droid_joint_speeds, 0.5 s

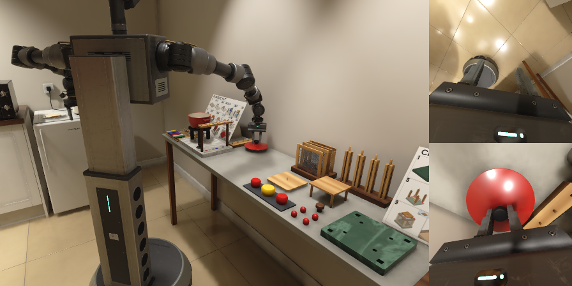R joints 74 40 -124 42 -49 21 -78, 555 -555 48, 0 -1 -100, -3 100 -1, 29. L joints 99 85 -119 110 -71 -6 7, 342 559 192, 0 0 -100, 96 -28 0, 68. Torso joints 876. Base. Camera -1002 -681 587, 91 23 -33, 25 -97 0

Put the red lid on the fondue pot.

[0.57, 0.28, 0.14, 0.80, -0.51, -0.31, 0.23, 1.00, 0.00, -0.01, 0.00, -0.01, 0.00, 0.00, 0.00, 0.38, 0.000, 0.000, 0.000, 0.000]
